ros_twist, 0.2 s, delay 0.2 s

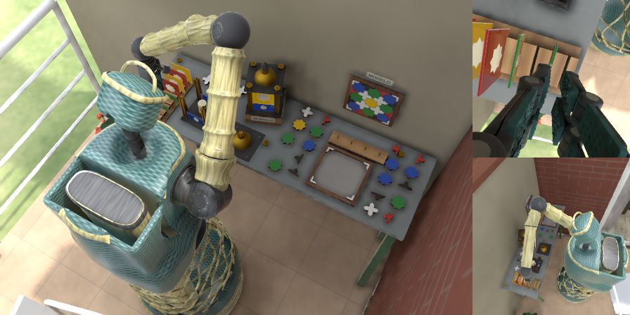R 434 273 173, 0 0 -100, -100 0 0, 14. Base. Camera -401 -694 1678, 40 29 -87, 49 -87 -6

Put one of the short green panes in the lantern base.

twist: {linear: {x: -0.001, y: 0.004, z: -0.153}, angular: {x: 0.00, y: 0.00, z: 0.00}}
gripper: {position: 0.014}
cmd_vel: {linear: {x: 0.000, y: 0.000}, angular: {z: 0.00}}
